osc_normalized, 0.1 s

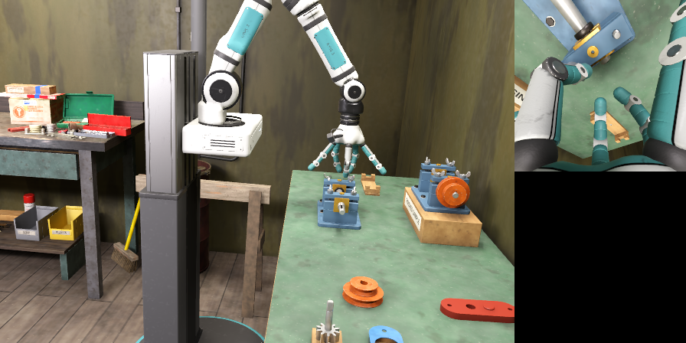R 454 41 121, 0 0 -100, -1 100 0, 40, tips 0 -30 147, 109 -35 133, 16 22 147, -15 22 147, -113 -37 129. Base. Camera 340 -1459 528, -11 96 -28, 99 12 4

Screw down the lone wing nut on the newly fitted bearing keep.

[0.058, -0.005, -0.001, 0.000, 0.000, 0.000, 0.52, 0.000, 0.000, 0.000, 0.000, 0.000, 0.000, 0.000, 0.000, 0.000, 0.000, 0.000, 0.000, 0.000, 0.000, 0.000, 0.000, 0.000, 0.000]
